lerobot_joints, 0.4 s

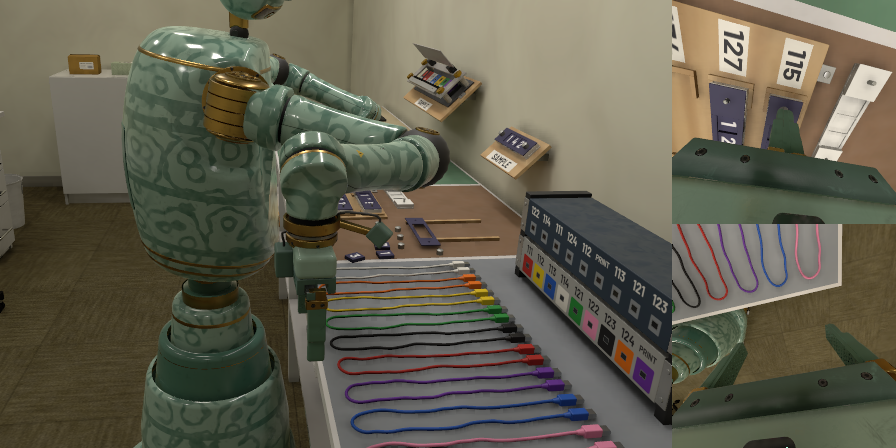R joints 87 19 90 120 55 122 -1, 158 -581 159, 0 0 -100, 0 -100 0, 110. L joints 88 76 -100 101 107 -83 -40, 430 443 50, 1 1 -100, 100 -1 1, 0. Torso joints 304. Base. Camera 74 -1277 557, 15 93 -34, 99 -15 3
{"right_j1.pos": 87.4, "right_j2.pos": 18.7, "right_j3.pos": 89.8, "right_j4.pos": 120.4, "right_j5.pos": 55.1, "right_j6.pos": 122.1, "right_j7.pos": -0.7, "right_grip.pos": 100, "left_j1.pos": 87.8, "left_j2.pos": 75.7, "left_j3.pos": -100.4, "left_j4.pos": 100.7, "left_j5.pos": 106.5, "left_j6.pos": -83.0, "left_j7.pos": -40.1, "left_grip.pos": 0, "t1.pos": 304.3, "forward.pos": 0.0, "left.pos": 0.0, "turn_left.pos": 0.0}

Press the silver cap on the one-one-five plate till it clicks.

{"right_j1.pos": 87.6, "right_j2.pos": 18.8, "right_j3.pos": 89.7, "right_j4.pos": 120.4, "right_j5.pos": 54.9, "right_j6.pos": 122.1, "right_j7.pos": -0.8, "right_grip.pos": 100, "left_j1.pos": 88.2, "left_j2.pos": 76.0, "left_j3.pos": -99.9, "left_j4.pos": 101.5, "left_j5.pos": 107.4, "left_j6.pos": -84.2, "left_j7.pos": -39.4, "left_grip.pos": 0, "t1.pos": 303.3, "forward.pos": 0.0, "left.pos": -0.1, "turn_left.pos": 0.0}
